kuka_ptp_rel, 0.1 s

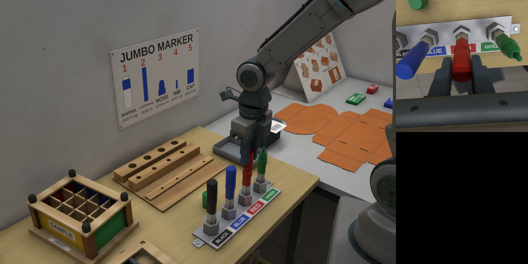R joints 34 8 22 130 -5 42 9, 401 -84 147, 0 0 -100, -30 -95 0, 24. Torso joints 511. Camera 204 667 652, 36 -79 -49, -91 -41 0

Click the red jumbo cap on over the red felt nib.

PTP_REL {A1 -0.10, A2 0.35, A3 -0.05, A4 0.04, A5 -0.21, A6 -0.34, A7 0.21}
GRIP(0.0)
